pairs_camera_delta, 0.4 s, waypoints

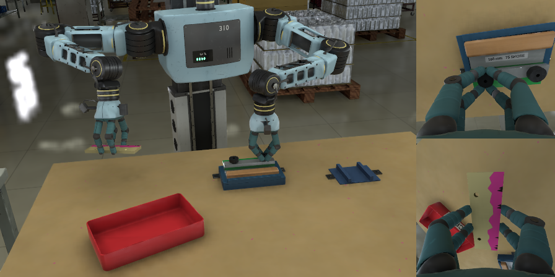R -270 25 1184, 4 98 18, 25 -18 95, 43, tips 18 -30 131, 19 30 131, -19 30 131, -19 -30 131. L 166 46 1246, 5 91 41, -100 3 4, 0, tips 19 8 131, 19 -8 132, -19 -9 131, -19 8 132. Base. Camera 1412, -5 -91 -42

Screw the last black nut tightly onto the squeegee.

R: position x=+0 y=+0 z=+0 grip=-14 thumb thumb_x=+0 thumb_y=+13 thumb_z=-2 index index_x=+0 index_y=-24 index_z=-8 middle middle_x=+0 middle_y=-24 middle_z=-7 ring ring_x=+0 ring_y=+23 ring_z=-6 | L: position x=+0 y=+0 z=+0 rotation rx=+2.4 ry=+51.7 rz=+23.7 thumb thumb_x=+0 thumb_y=-9 thumb_z=-4 index index_x=+0 index_y=+13 index_z=-7 middle middle_x=+0 middle_y=+13 middle_z=-6 ring ring_x=+0 ring_y=-13 ring_z=-8 | base forward=+0 left=+0 turn_left=+0.0
